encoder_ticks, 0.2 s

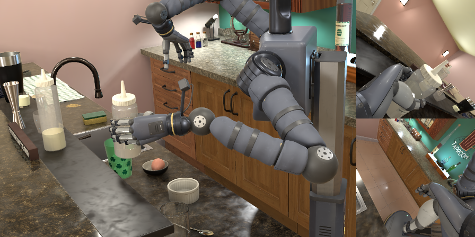R joints 133 -2 -114 81 -49 115 -11, 436 -20 1343, 0 0 -100, -21 -98 0, 93, tips 15 -7 124, 21 101 125, 4 101 125, -12 102 122, -28 101 104. L joints -53 37 66 138 48 -28 107, 384 489 1309, 91 -41 -10, -41 -91 0, 54, tips 15 -9 124, 20 -77 125, 4 -79 126, -13 -84 122, -27 -90 109. Torso joints 865. Camera -249 1599 1748, 37 -87 -33, -93 -37 -7
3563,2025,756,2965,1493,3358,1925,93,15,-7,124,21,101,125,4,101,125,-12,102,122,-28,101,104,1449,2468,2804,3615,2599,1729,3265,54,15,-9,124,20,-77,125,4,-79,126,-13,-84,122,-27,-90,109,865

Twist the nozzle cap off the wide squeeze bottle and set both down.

3557,2014,750,2946,1508,3362,1945,93,15,-7,124,21,101,125,4,101,125,-13,102,122,-28,101,104,1409,2490,2779,3607,2778,1805,3098,39,17,-36,120,20,-62,122,5,-69,123,-13,-81,122,-27,-90,109,865
